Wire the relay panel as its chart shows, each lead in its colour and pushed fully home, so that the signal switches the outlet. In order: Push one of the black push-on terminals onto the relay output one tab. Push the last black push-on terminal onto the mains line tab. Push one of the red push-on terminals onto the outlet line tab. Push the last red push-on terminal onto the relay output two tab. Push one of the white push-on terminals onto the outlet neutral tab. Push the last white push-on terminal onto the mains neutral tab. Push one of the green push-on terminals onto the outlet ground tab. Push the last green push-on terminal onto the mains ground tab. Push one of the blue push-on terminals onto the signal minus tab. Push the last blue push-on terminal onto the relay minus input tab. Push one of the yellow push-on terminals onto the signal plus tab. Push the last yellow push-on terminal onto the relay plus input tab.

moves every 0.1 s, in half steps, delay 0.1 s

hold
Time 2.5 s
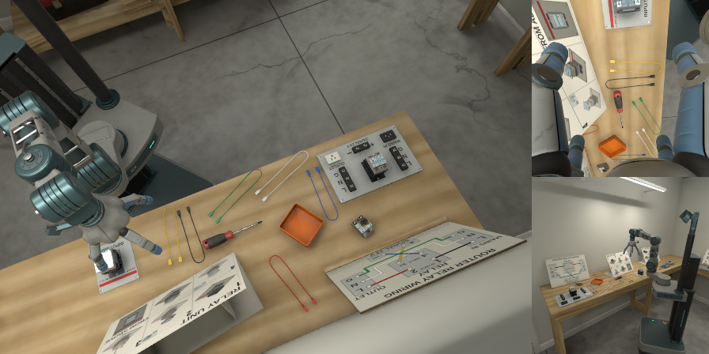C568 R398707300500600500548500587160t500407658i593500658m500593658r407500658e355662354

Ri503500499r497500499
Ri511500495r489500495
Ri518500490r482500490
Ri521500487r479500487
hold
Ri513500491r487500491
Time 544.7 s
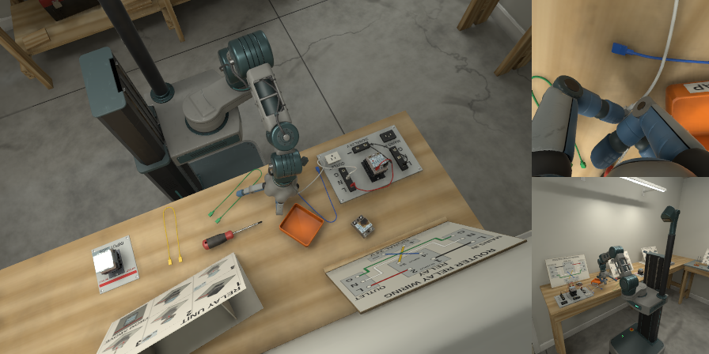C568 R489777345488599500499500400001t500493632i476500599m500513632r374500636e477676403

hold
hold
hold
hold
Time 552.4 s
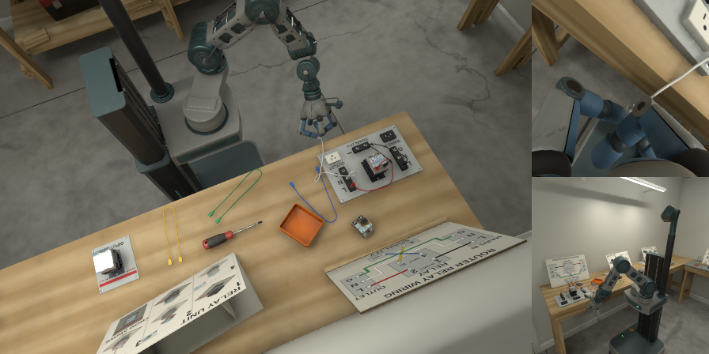C568 R528795407516579441403500474001t500495633i476500599m500516634r374500636e484684458

Rt500497504m500498501
Rt500496504
Rt500497504m500498501
Rt500497503
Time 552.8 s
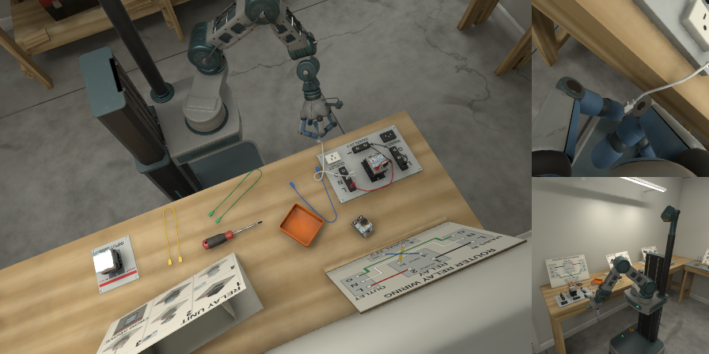C568 R528795407516579441403500474003t500492637i476500599m500514636r374500636e484684458

Rt500498503m500498500
Rt500498503m500498500
Rt500498503
Rt500498503m500498501
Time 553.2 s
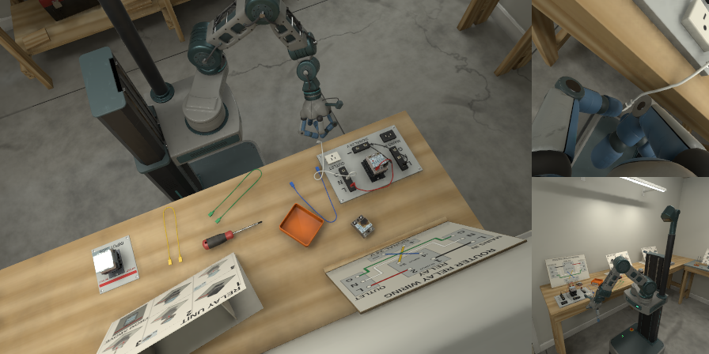C568 R528795407516579441403500474003t500490641i476500599m500512636r374500636e484684458

Rt500498503
Rt500498503m500498501
Rt500498503
Rt500498503m500498501
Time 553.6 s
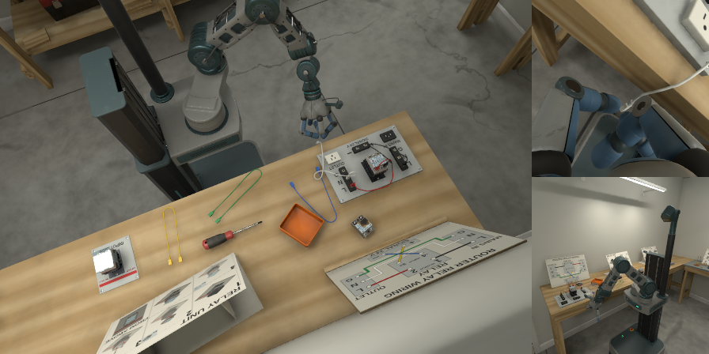C568 R528795407516579441403500474004t500487645i476500599m500510637r374500636e484684458

Rt500498503
Rt500497503
Rt500497503m500500501
Rt500497503
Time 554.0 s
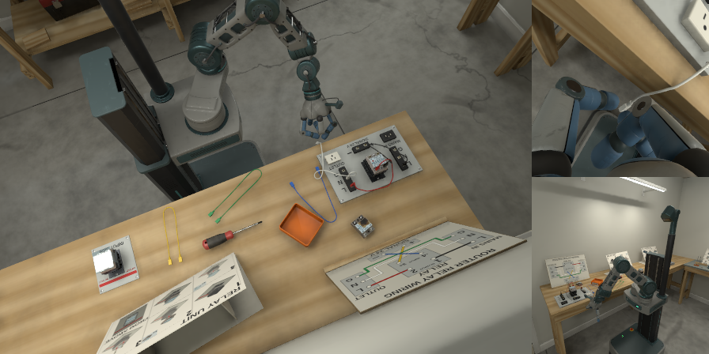C568 R528795407516579441403500474006t500484649i476500599m500509638r374500636e484684458

Rt500497503
Rt500497502m500500501
Rt500497502m500500501
Rt500493505m500502504
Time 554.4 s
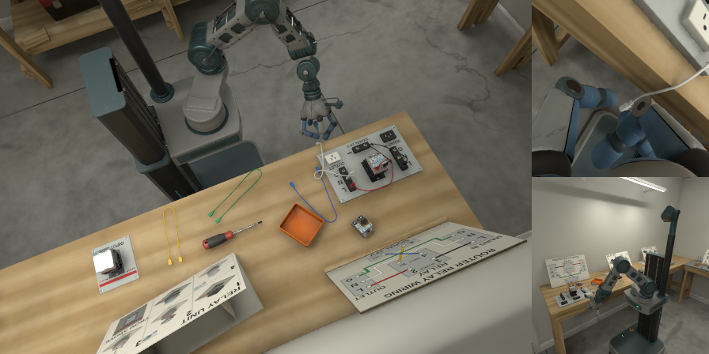C568 R528795407516579441403500474010t500480652i476500599m500509639r374500636e484684458

R498494504t500494505m500503504
R496484511m500503505
R494464518500494500500m500503504
R493444521498486501500m500503504
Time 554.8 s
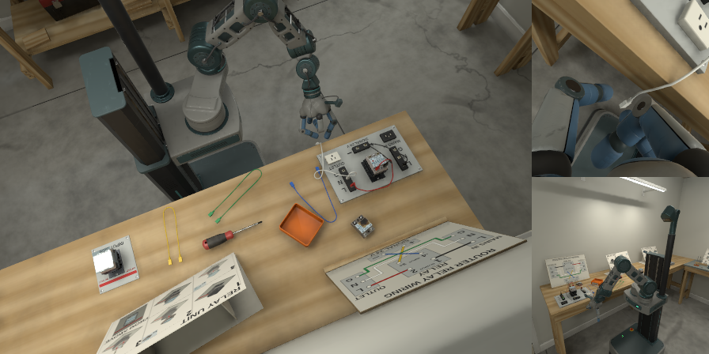C568 R528793408517579441404500473019t500474657i476500599m500512643r374500636e483683458

R493420513497474502500m500503504
R493404508494462505500m500503504
R494392499491454505500m500503504
R495392497488448504500m500504504
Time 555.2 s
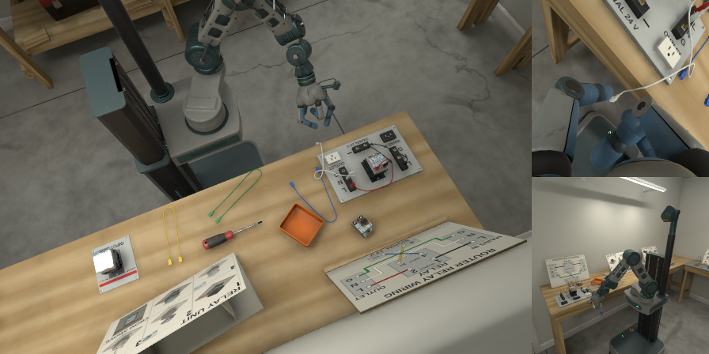C568 R527775411528577443412497453023t500474657i476500599m500516648r374500636e469673460

R495408494483446508500m500504504
R497430492478444515500m500504504
R498458494476442524500m500504504
R498482494472440530500m500504503
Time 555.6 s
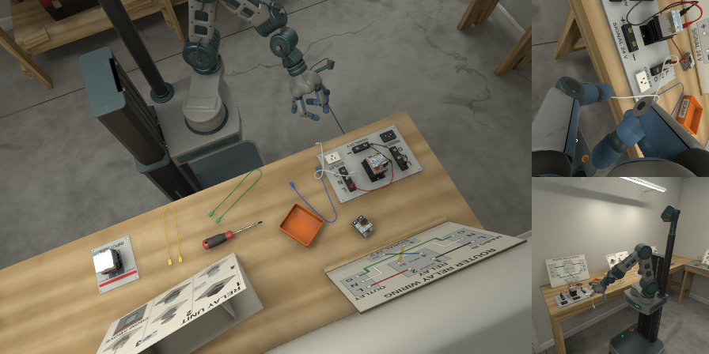C568 R526758410544573448438483423027t500474657i476500599m500520653r374500636e448664458

R498496494472440532500m500505503
R498500494471438534500m500504503
R497498492469438532500
R497500492468438531500
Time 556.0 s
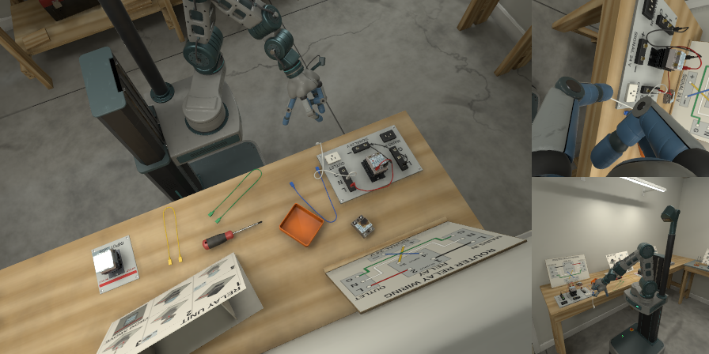C568 R526756409549574454484455412033t500474657i476500599m500525657r374500636e443662458

R498500494467436529500
R498500494467436529500
R497500492467438526500e485504494
R497500492467438526500
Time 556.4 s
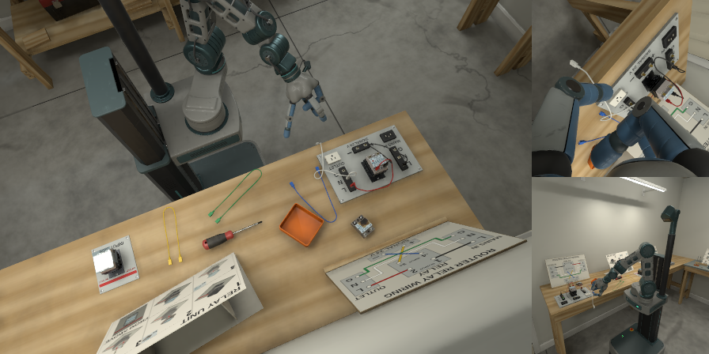C568 R525756408553574459533437429033t500474657i476500599m500526657r374500636e441662457

R495500494464438526500
R498500494463436524500
R498500494462436523500
R497500492462438520500
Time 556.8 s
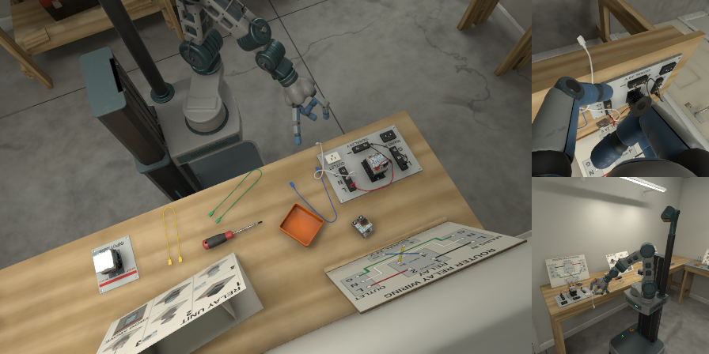C568 R525757407557574465569433471033t500474657i476500599m500526657r374500636e439662456

R498504494462438520500
R498510494462440520500
R498530494465444523500
R498556494467448526500
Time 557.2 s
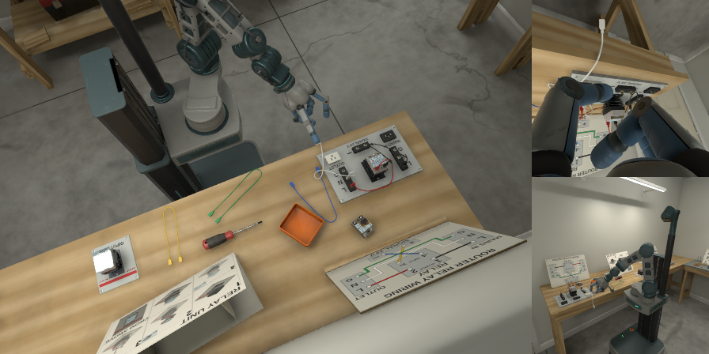C568 R524758406561574471579444522033t500474657i476500599m500526657r374500636e438663454

R501584494472452530500
R500602497476456531500
R500606497481460531500
R499600496484462528500e582532455
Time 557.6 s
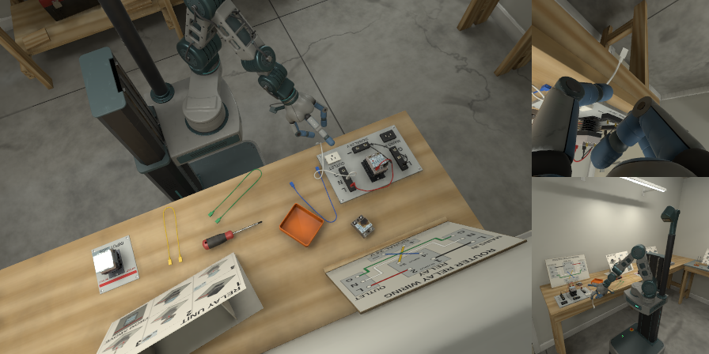C568 R524777405553581476575469558033t500474657i476500599m500526658r374500636e449667446

R498578497487470523500
R499552498492480516500
R498524501
hold
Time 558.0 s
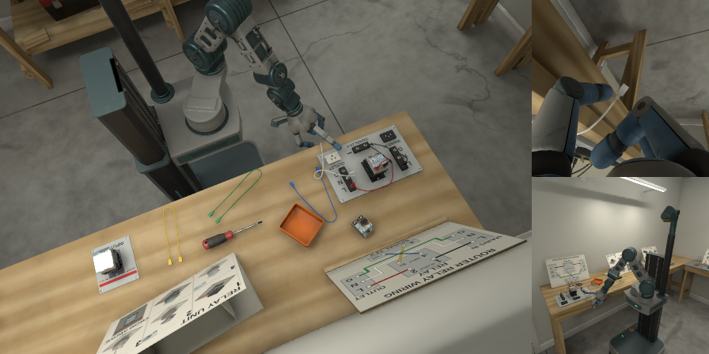C568 R524791404545587479566484574033t500474657i476500599m500526657r374500636e463673439

R500500500500500500500
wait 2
R502502499
R503504498498500501500
R506508495
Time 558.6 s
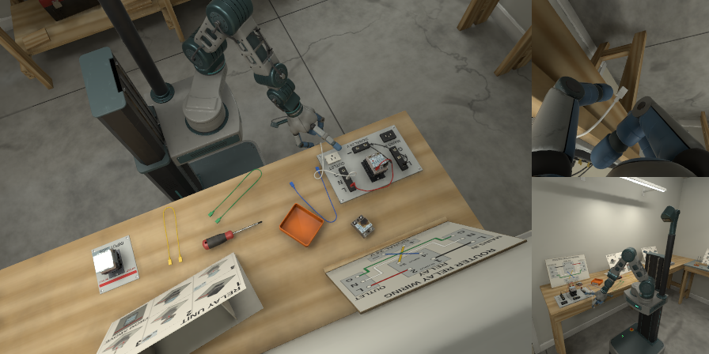C568 R524792404545587479565484574033t500474657i476500599m500526658r374500636e464673438

R508510494500500503500
R509512493500500503500
R508510494498500504500
R505508493
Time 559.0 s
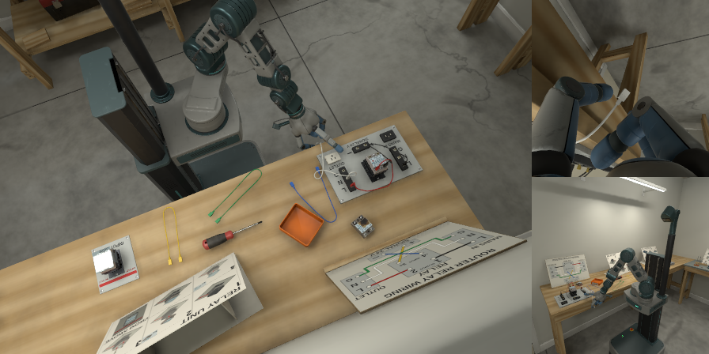C568 R525794403543588479566486574033t500474657i476500599m500526657r374500636e466675437

R503506495
hold
hold
hold
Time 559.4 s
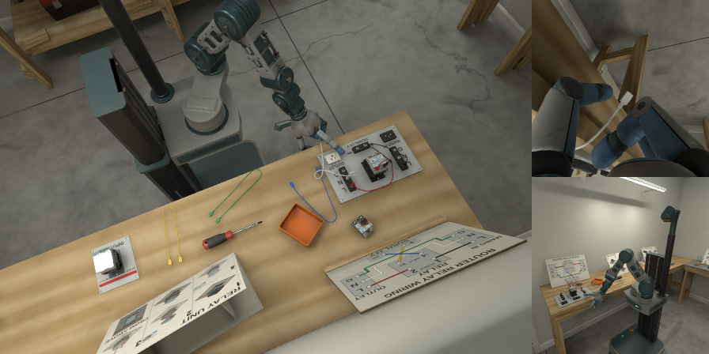C568 R526795402542588478566487574033t500474657i476500599m500526658r374500636e468676436

Rt500509502m500493500
Rm500492499
Rt500510501m500491499
Rt500511498m500490497
Rm500490497
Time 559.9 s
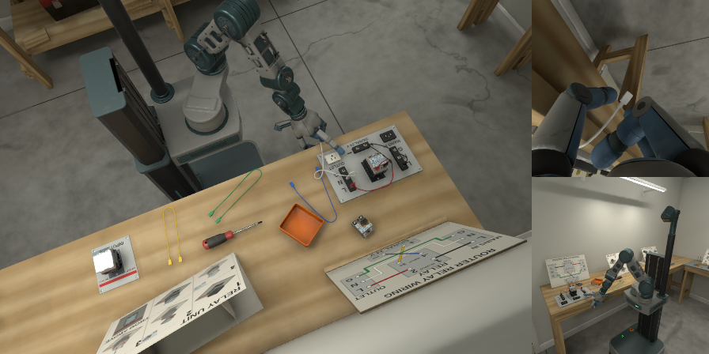C568 R526795402542588478566487574018t500482659i476500599m500519657r374500636e468676436

Rm500490497
Rm500490497
Rt500502499m500490496
Rt500504499m500489495
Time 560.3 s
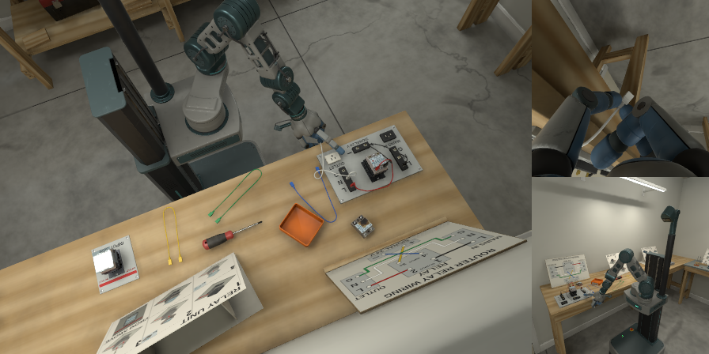C568 R526795402542588478566487574003t500489658i476500599m500511655r374500636e468676436

Rt500506498
Rt500509497
Rt500511495
Rt500512493
